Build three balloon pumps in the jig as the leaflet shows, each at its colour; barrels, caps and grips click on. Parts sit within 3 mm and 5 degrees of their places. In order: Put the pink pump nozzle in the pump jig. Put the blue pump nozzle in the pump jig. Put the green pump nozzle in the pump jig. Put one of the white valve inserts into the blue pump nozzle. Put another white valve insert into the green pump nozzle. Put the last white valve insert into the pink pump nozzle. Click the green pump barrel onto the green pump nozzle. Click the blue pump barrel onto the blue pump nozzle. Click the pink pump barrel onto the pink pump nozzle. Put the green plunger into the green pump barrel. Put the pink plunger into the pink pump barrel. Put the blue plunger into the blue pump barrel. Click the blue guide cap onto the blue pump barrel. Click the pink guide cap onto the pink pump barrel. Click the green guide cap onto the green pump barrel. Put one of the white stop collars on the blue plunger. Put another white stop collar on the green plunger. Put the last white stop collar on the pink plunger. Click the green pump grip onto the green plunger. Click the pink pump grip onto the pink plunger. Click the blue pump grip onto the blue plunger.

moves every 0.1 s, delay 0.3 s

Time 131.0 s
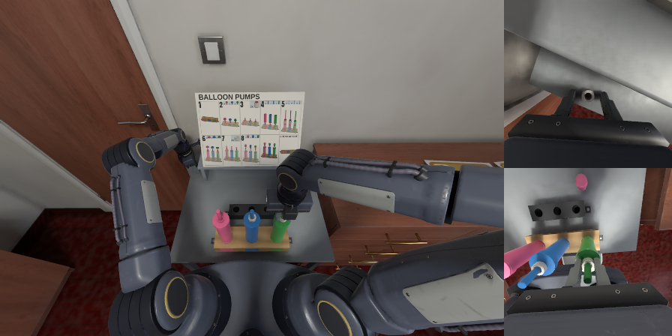C551 R523632309500600500600500500022e574535263 L428686401516598506534500406048e421588330

L501499499500500500460
hold
L500499499500500500461
hold
L500499499
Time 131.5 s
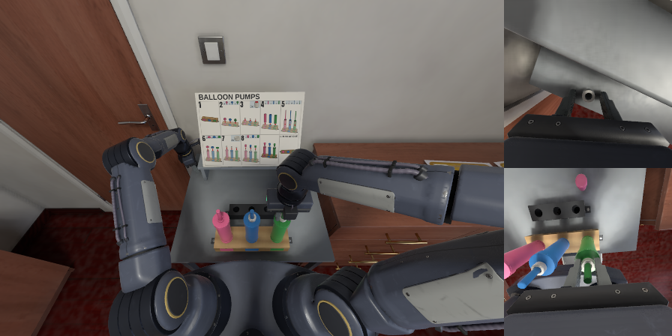C551 R523632309500600499600500500032e574535263 L428686401516598506534500406039e421588330

hold
R500498499 L501498499
R500493499 L501492499
R500485499501499501500 L500483499
R500473499501495501500 L500468499
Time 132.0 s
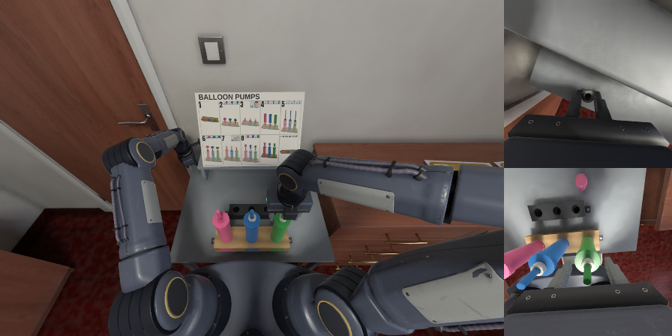C551 R523632309500600499600500500062e574535263 L428686401516598506534500406022e421588330

R500464500502490502500 L501456499
R502461503502486502500 L501447499
R506464508503483503500 L502445496
R512482517503482503500 L507448486
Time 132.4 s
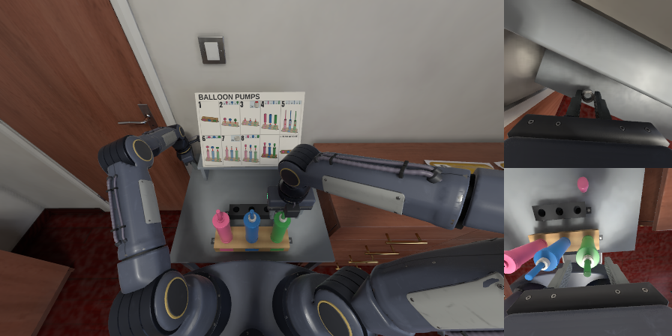C551 R523624309499600501600501505062e577536257 L428677401516598506534500406022e421581327

R518501527503482503500 L513454474500499500500
R523516533503482503500 L519465464500498500500
R526523538504482503500 L523472456499497500500
R527527539504482503500 L525476452499497500500
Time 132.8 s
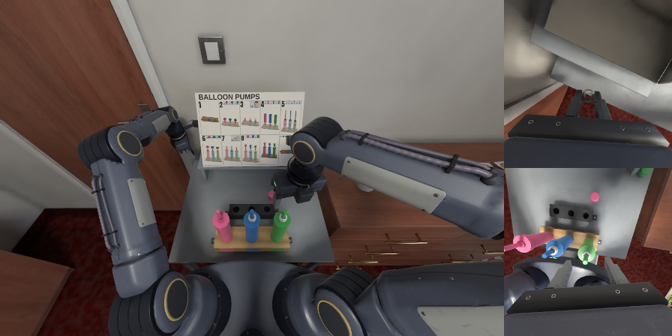C551 R525613313495600504596504526062e579537253 L429657399516598506534500406022e421571322

R526527538504482503500 L524477453499498499500
R527527538504482503500 L525477452499498499500
R527526538504482503500 L524478453499498500500
R526526538504482503500 L524477453500498500500
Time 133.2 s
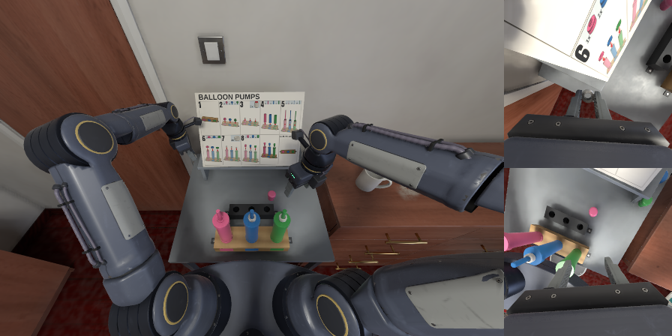C551 R535621328489599506586507550062e577536260 L437645383516599507538500407022e422554307

R526527538504482503500 L524477454500497500500
R526527538504482504500 L525477452
R526526537504483504500 L525478453499498500500
R526526538504482503500 L525477453499497500500
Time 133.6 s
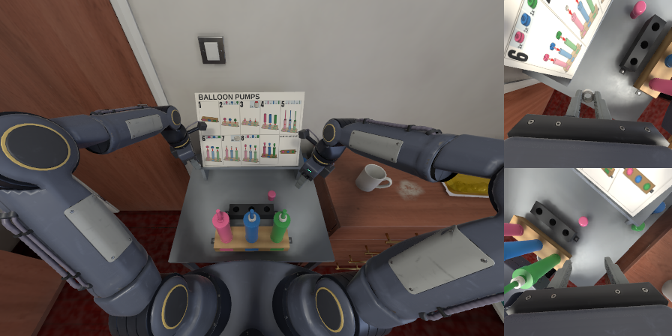C551 R546632344483598507570508571062e575537274 L447635363516598507541500409022e423542290

R525526538504482503500 L524477453
R522526539504482503500 L524477454499498499500
R520527540504482503500 L524476452499497499500
R512527540504482503500 L524477453499497500500
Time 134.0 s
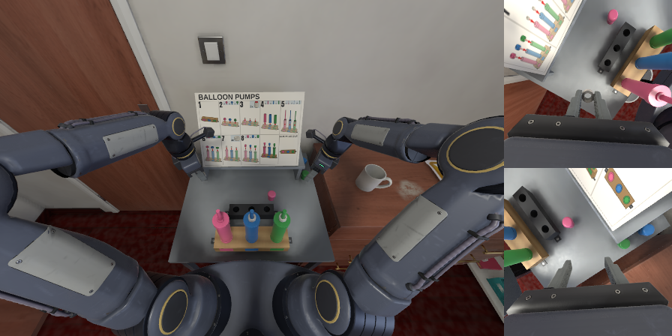C551 R557644361476597506548507587062e579545291 L458626343515598508545501410022e422537271

R505529538504482503500 L524479455500498500500
R500534529504483503500 L522484459500498500500
R499535516503486503500 L517493466
R498528506502490502500 L511503478
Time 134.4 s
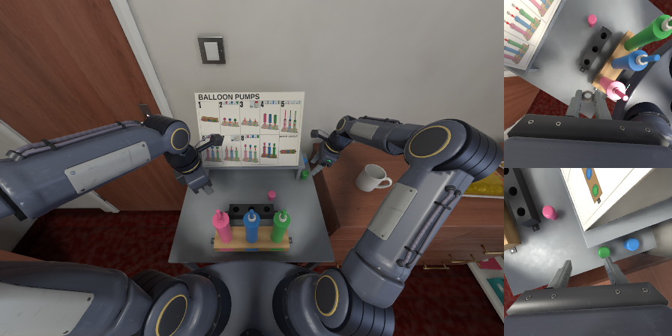C551 R566655377470595503523504597062e584560308 L467616324515598509548500412022e419536255

R499519501502494501500 L505510490
R499508500 L501509497
hold
hold
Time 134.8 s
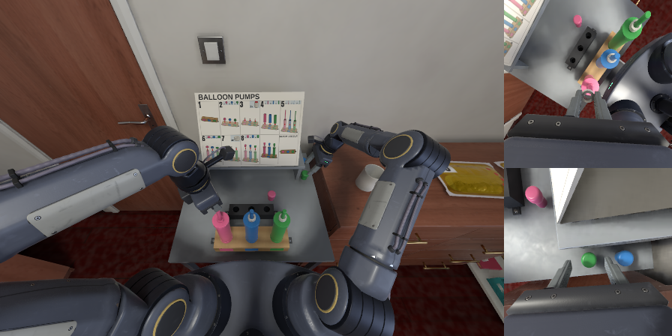C551 R566669386465594499502501600062e587574318 L475613310515598509550501413022e416538247

hold
hold
hold
hold
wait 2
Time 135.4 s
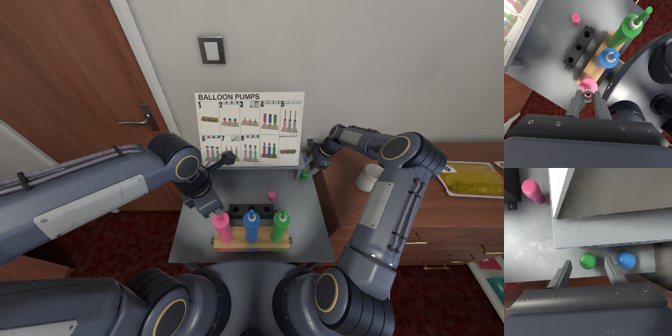C551 R566671386465594500500500600062e587576319 L475616309515598509550500413022e416538247

R499499499 L499500499
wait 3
R499504499500500499500 L499504498
R499510499 L499509497
R499518499 L499513497
R500522499 L500517498
R500519499 L500523498
R500513499 L500528498
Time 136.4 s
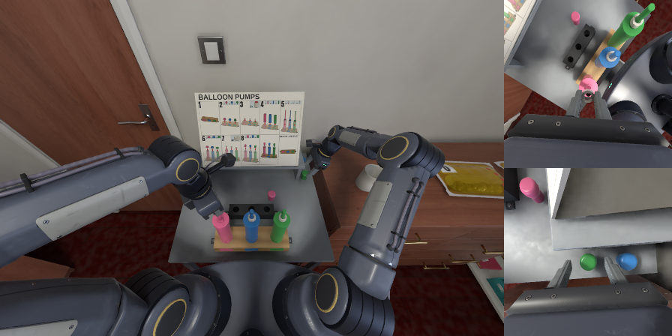C551 R565673386466594500500500600062e587576320 L475617309515598509550500413022e416538247

R499505499 L499524498
R499501499 L499516499
L500507499
hold
